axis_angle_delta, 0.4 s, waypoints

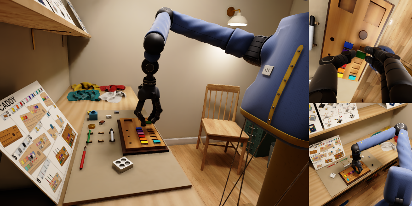R 641 -170 895, -4 -8 -100, -91 -42 7, 23, tips 0 -24 177, 15 19 177, -15 24 178. Base. Camera 740 646 1237, -15 -94 -30, -99 13 8

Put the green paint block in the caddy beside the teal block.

position: -2.0 9.1 -1.2; rotation: -0.70 0.47 0.53 3.9; gripper: 0.6; thumb: 0.0 0.4 -0.1; index: 0.0 -0.1 0.0; middle: 0.0 -0.3 -0.1
base: 0.0 0.0 0.0
